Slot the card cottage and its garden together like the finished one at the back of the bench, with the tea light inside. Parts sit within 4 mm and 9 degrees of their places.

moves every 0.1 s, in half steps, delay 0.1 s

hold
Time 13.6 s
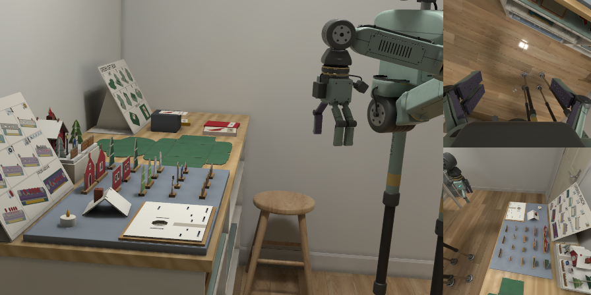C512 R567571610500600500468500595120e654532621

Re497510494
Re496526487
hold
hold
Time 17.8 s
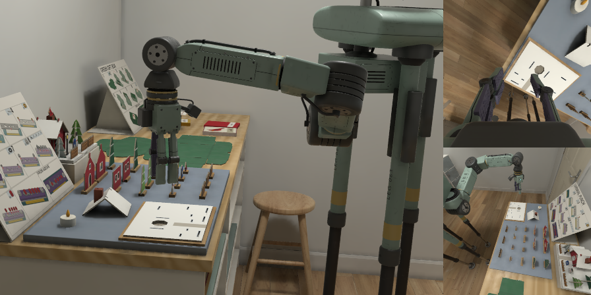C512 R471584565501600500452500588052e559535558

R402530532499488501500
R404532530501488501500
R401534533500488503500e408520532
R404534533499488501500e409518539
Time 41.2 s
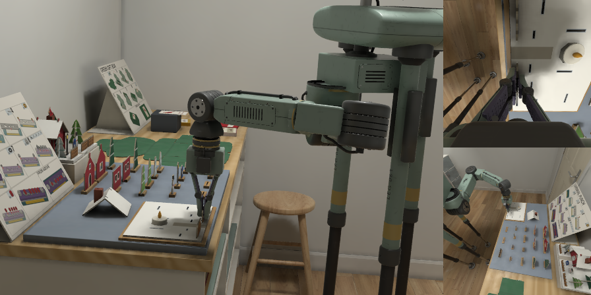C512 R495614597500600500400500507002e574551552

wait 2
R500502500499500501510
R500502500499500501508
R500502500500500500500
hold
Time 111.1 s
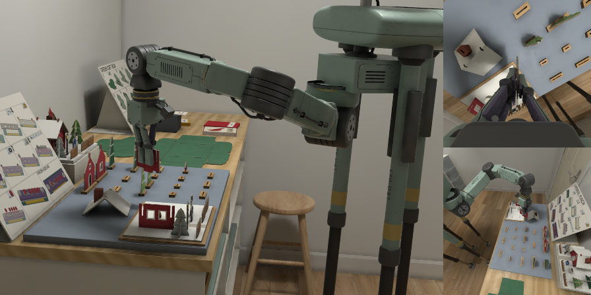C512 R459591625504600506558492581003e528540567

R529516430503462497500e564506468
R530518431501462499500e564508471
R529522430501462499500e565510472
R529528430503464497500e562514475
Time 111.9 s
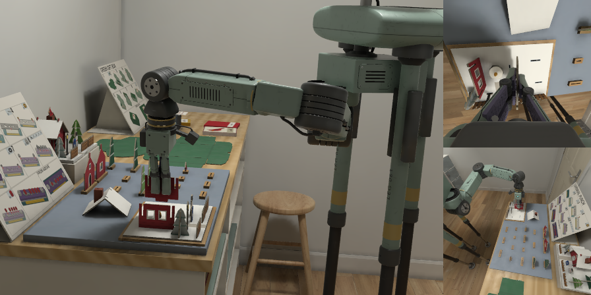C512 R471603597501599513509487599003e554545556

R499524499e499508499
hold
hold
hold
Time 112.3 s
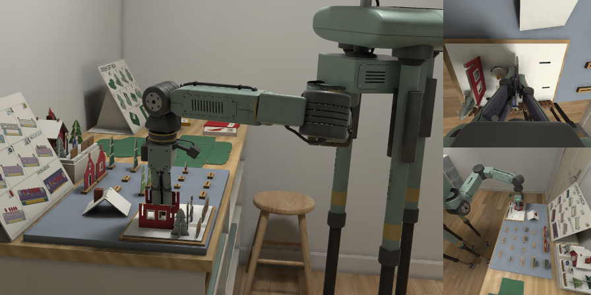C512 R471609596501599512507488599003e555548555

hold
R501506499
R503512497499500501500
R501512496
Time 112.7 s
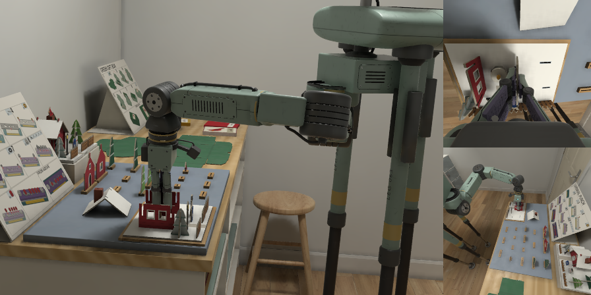C512 R471609595501599512507488599003e555548555

R500506494
R500504492
R499504490
R500504497490500501500
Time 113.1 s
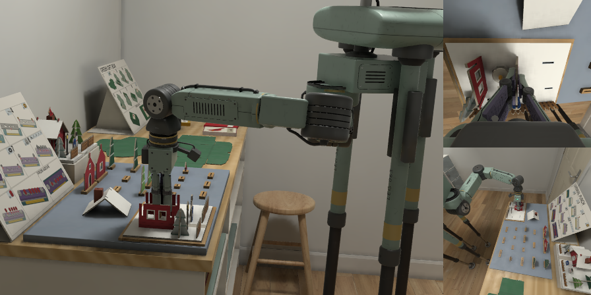C512 R471610594500599512507488599003e556549554

R500504503482500501500
R500506506479500501500
R500508506486500500500
R499510504
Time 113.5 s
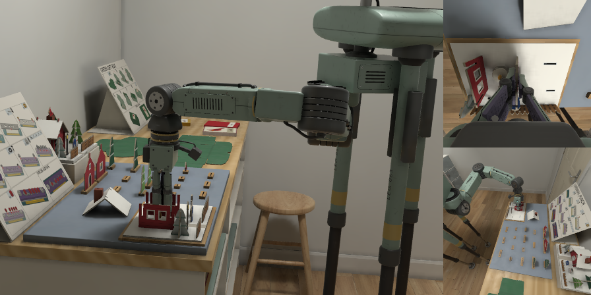C512 R471611595499600501507499600003e554545556

R500510503
hold
hold
R500502500500500500510
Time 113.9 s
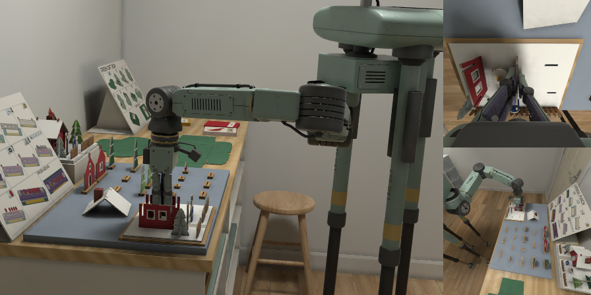C512 R471612596500600500507500600003e553545556

R500502500500500500508
hold
hold
hold
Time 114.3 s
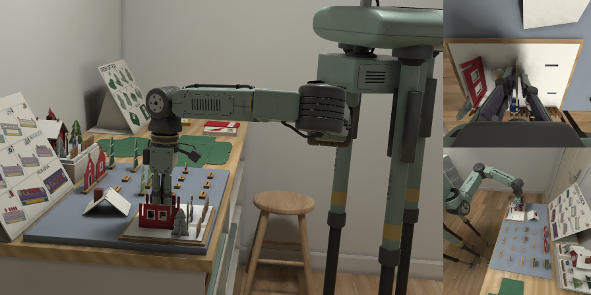C512 R471612596500600500507500600014e553545556

hold
hold
hold
hold
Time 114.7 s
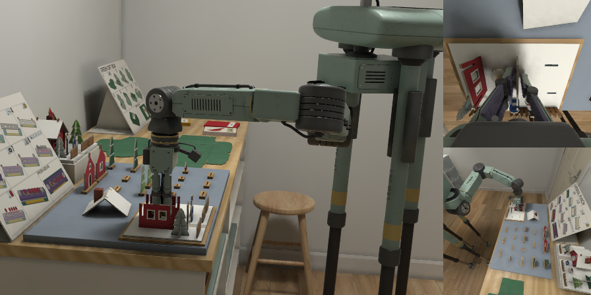C512 R471612596500600500507500600014e553545556

hold
hold
hold
hold
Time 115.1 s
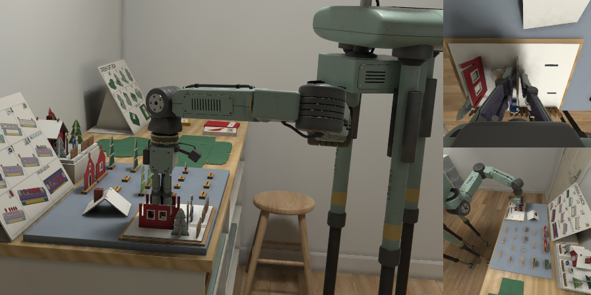C512 R471612596500600500507500600014e553545556

hold
R500482500500500500506
R501460501e501476507
R500432503e504464510
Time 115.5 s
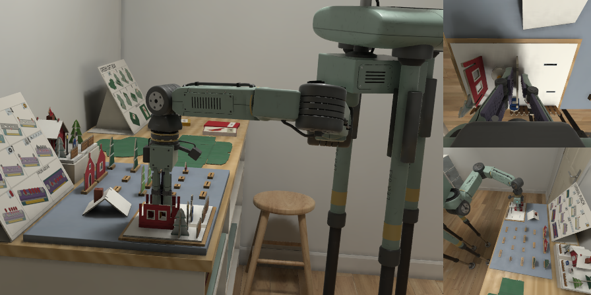C512 R471610596500600500507500600017e553545556

R497418506500506500500e503462511
R491432520500518500500
R486460537500532500500
R483482542500538500500
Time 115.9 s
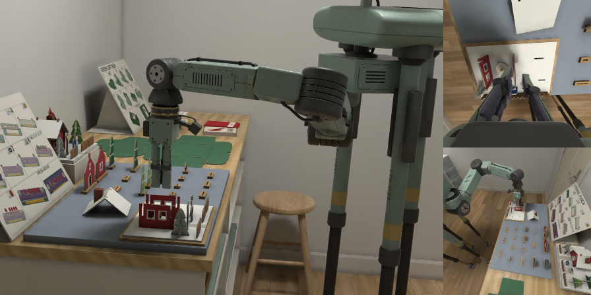C512 R470596599499600500515500599020e553538558

R484490544500538500500
R484494544500538500500e463500511
R484494544500538500500e463498514
R484496544500538500500
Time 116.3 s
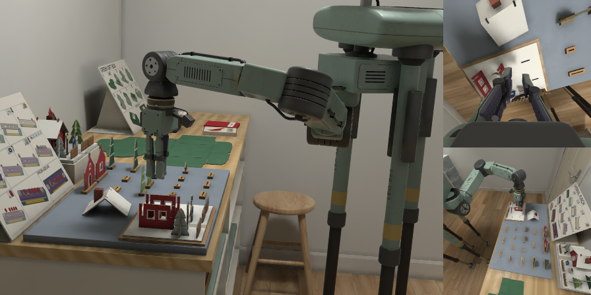C512 R467593608499600500543500590020e545538560

R484496544500538500500
R484496544500538500500
R484496544500538500500
R484496541500538500500e465502515
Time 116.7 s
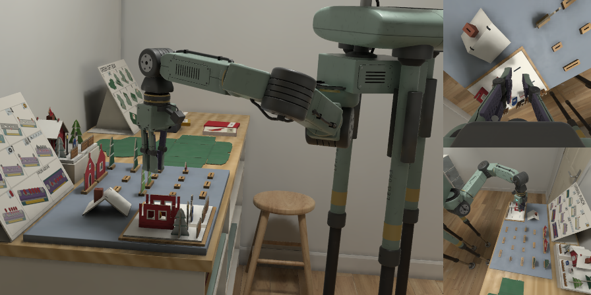C512 R464592617499600500566500575020e537539563

R484494544500538500500e463498520
R484494544500538500500e463502520
R484496544500538500500e463506520
R483496542500538500500e463506520
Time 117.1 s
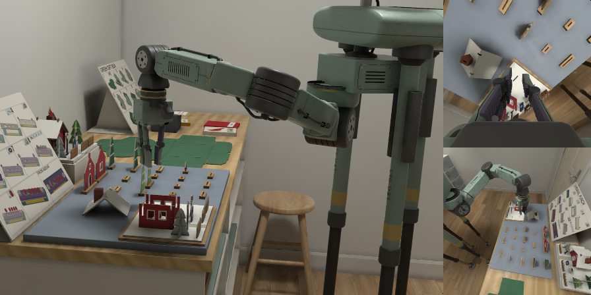C512 R460591626500600500584500554020e529540567

R484496544500538500500e464506521
R484494544501538501500e466506522
R484496544501538501500e464506524
R484500544500536500500e464508524
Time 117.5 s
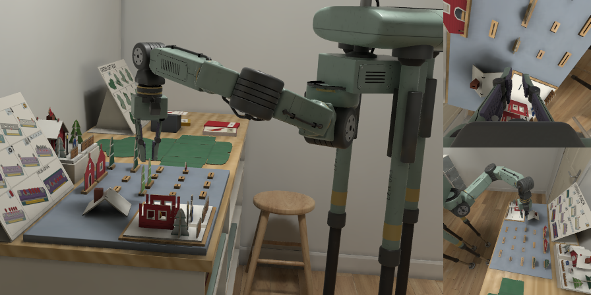C512 R457590636500600500596500528020e521541572

R484510544500538500500e463512525
R484532541500538500500e466520522
R484552538500534500500e467530518
R490574527500522500500e477538508
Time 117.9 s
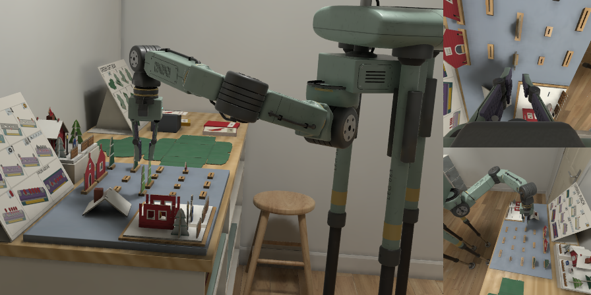C512 R453594644500600500600500501020e514543577

R496586513501512501500e487544498
R500576503e497540491
R500548500e499524496
R500526500
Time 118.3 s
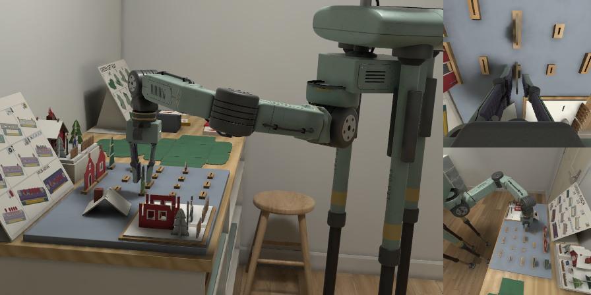C512 R452610647500600501600500493020e510552577

hold
hold
hold
R500500500500500500480
hold
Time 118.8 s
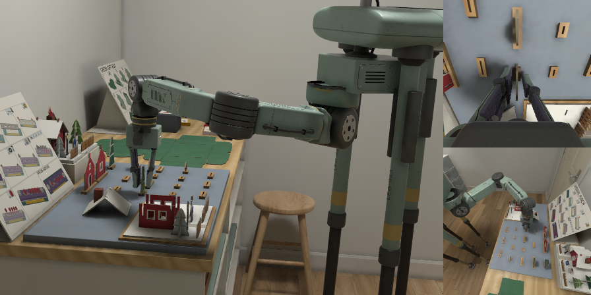C512 R452612647500600501600500493020e510553577

hold
hold
hold
hold
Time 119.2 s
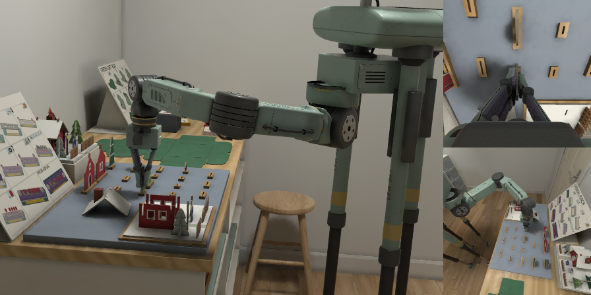C512 R452612647500600500600500493003e510553577

hold
hold
R500490500
R500474500
R516462485500500497500
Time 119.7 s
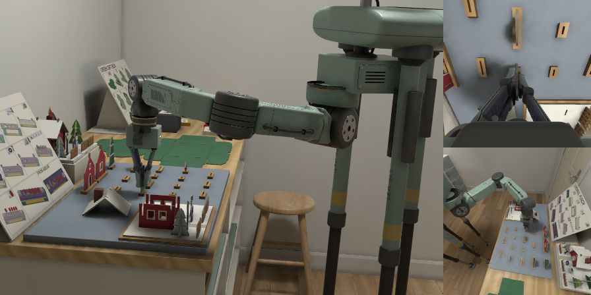C512 R452611647500600501600500493002e510553577

R541462459500500494500
R564472437499500493500e563482452
R576482426499500490500e575486445
R580490424499500490500e581496445
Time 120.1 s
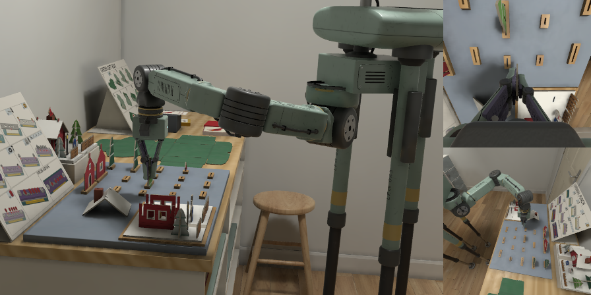C512 R460604640502600500600498493002e517550571

R581496423500500489500e584506448
R580502421499500490500e587508454
R573508428499500490500e582510461
R557518447500500492500e561516474
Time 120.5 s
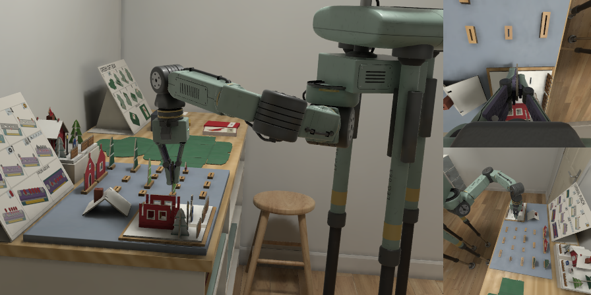C512 R476603624508600500599492494002e535550561

R530528473500500494500e533516485
R511530489
hold
hold
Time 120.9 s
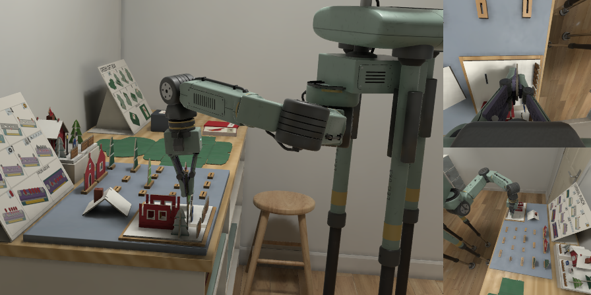C512 R484608616512599500599488494002e544553556

hold
R500508500
R500514500
R497512500
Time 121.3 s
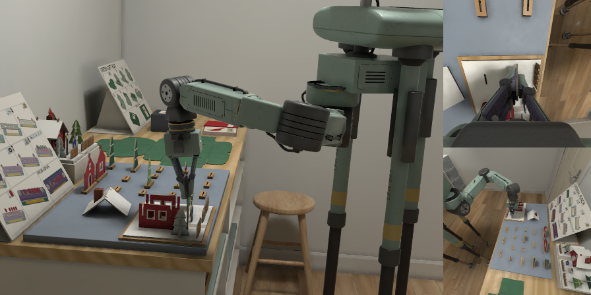C512 R484609616512599500599488494002e544554556

R493504501
R489504500
R492504500500500503500
R497504500500500511500
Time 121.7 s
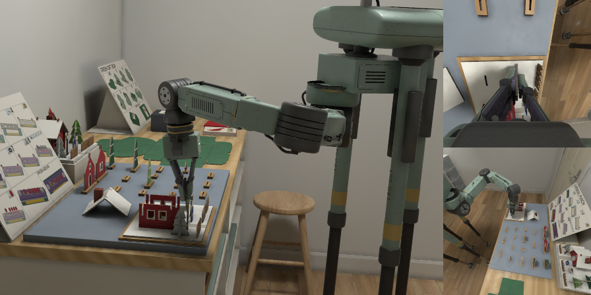C512 R483610616513599500599487494003e543555557

R503502500501500521500
R506506500503500520500
R506508500501500513500
R503508500501500507500
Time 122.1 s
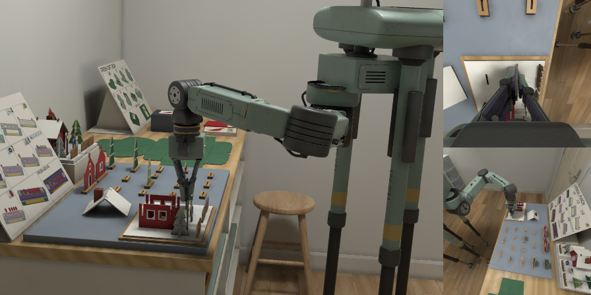C512 R484610616502600500600498494003e549556555

R503506500
hold
hold
R500502500
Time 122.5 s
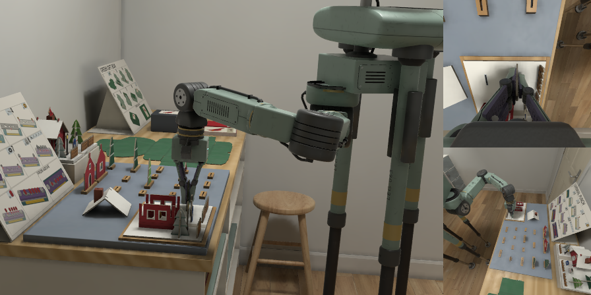C512 R485612616499600501600501494002e551558554

hold
hold
R500502500500500500510
R500502500500500500508
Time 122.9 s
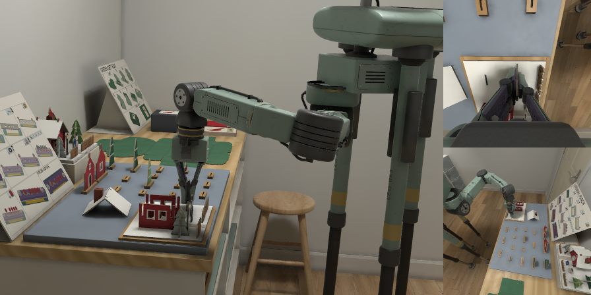C512 R485612616499600501600501494002e551558554

hold
hold
hold
hold
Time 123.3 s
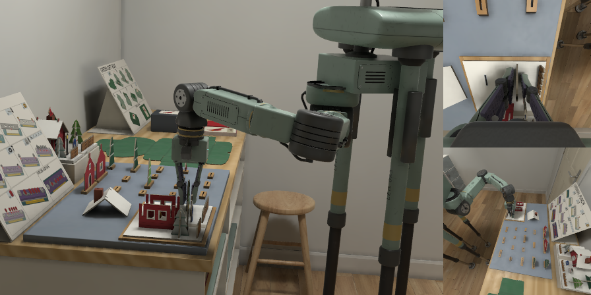C512 R485612616499600501600501494014e551558554

hold
hold
hold
hold
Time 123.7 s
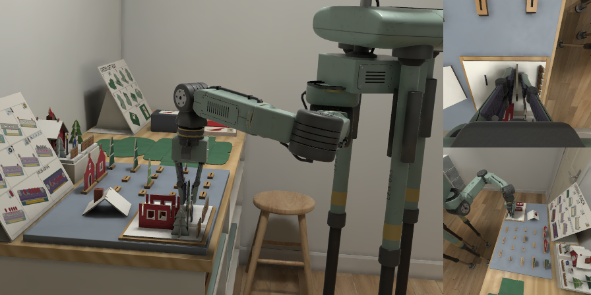C512 R485612616499600501600501494014e551558554

hold
R500484500500500500506
R500464500e497476506
R500438500e500462506
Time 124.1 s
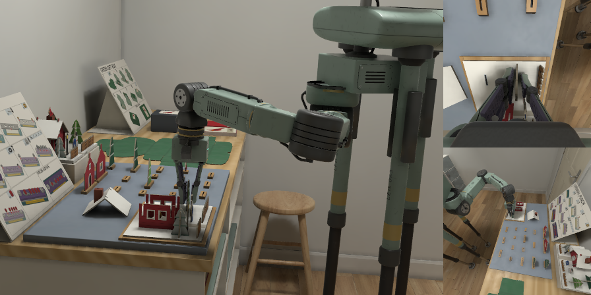C512 R485611616499600501600501494014e551557554

R499420501e497456508
R493410513e481454515
R484412527e467450521
R470430552e442450532
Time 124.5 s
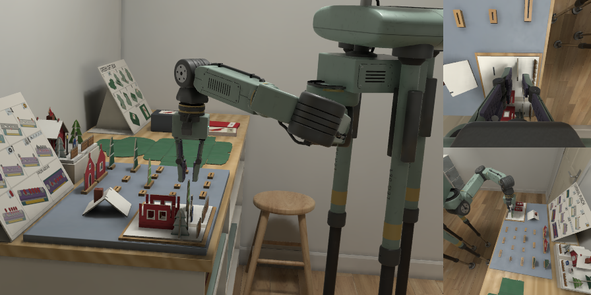C512 R484595617499600501600501494020e550549556

R457456573e420456542
R450478586499500499500e411464549
R448490590e408474554
R448498590e413482557
